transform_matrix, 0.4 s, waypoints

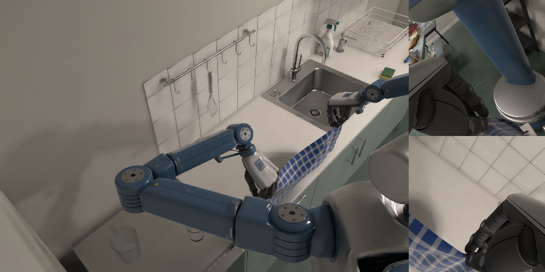R 826 -110 253, -1 1 -100, 73 69 0, 0, tips 21 56 177, 31 74 179, 6 71 178, -17 69 173, -39 73 155. L 432 287 253, 0 0 -100, 72 69 0, 0, tips 20 -56 177, 31 -74 179, 5 -71 178, -18 -70 172, -39 -73 155. Camera -367 419 1425, 70 5 -72, 1 -100 -6
right matrix: -0.687 0.727 -0.010 0.826 0.727 0.687 0.008 -0.110 0.013 -0.002 -1.000 0.253; gripper: 0.000; thumb: 0.021 0.056 0.177; index: 0.031 0.074 0.179; middle: 0.006 0.071 0.178; ring: -0.017 0.069 0.173; little: -0.039 0.073 0.155
left matrix: -0.690 0.724 -0.005 0.432 0.724 0.690 0.002 0.287 0.005 -0.002 -1.000 0.253; gripper: 0.000; thumb: 0.020 -0.056 0.177; index: 0.031 -0.074 0.179; middle: 0.005 -0.071 0.178; ring: -0.018 -0.070 0.172; little: -0.039 -0.073 0.155

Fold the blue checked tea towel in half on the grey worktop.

right matrix: -0.682 0.731 0.004 0.826 0.731 0.682 0.010 -0.109 0.005 0.010 -1.000 0.254; thumb: 0.023 0.074 0.171; index: 0.029 0.063 0.175; middle: 0.006 0.066 0.176; ring: -0.017 0.070 0.173
left matrix: -0.683 0.730 0.006 0.433 0.730 0.683 -0.003 0.287 -0.007 0.002 -1.000 0.252; thumb: 0.023 -0.074 0.171; index: 0.029 -0.064 0.175; middle: 0.006 -0.067 0.177; ring: -0.018 -0.070 0.173
